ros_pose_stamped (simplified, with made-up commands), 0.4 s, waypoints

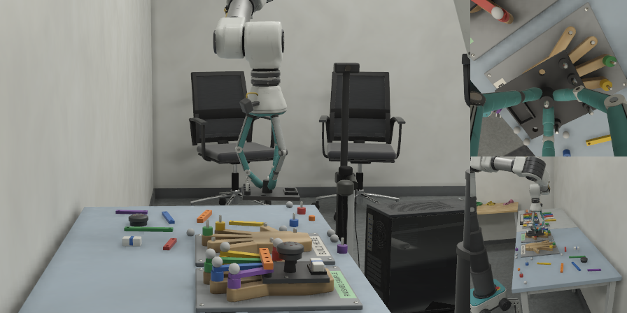R 362 -305 153, -3 -1 -100, -13 -99 1, 15, tips 0 -16 198, 10 7 198, -11 6 198. Base. Camera 1352 867 458, -60 -78 -16, -79 61 0
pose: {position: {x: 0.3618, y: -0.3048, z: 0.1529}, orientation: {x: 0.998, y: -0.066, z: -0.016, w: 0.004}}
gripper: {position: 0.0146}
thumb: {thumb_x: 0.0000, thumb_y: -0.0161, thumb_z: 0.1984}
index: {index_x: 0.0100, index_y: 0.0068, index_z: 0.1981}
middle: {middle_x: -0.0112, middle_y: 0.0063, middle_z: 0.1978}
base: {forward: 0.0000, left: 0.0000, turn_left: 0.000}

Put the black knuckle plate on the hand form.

pose: {position: {x: 0.3426, y: -0.2995, z: 0.0951}, orientation: {x: 0.998, y: -0.055, z: -0.018, w: 0.004}}
gripper: {position: 0.0009}
thumb: {thumb_x: 0.0000, thumb_y: -0.0081, thumb_z: 0.1962}
index: {index_x: 0.0006, index_y: 0.0004, index_z: 0.1943}
middle: {middle_x: -0.0012, middle_y: -0.0003, middle_z: 0.1938}
base: {forward: 0.0000, left: -0.0010, turn_left: 0.000}
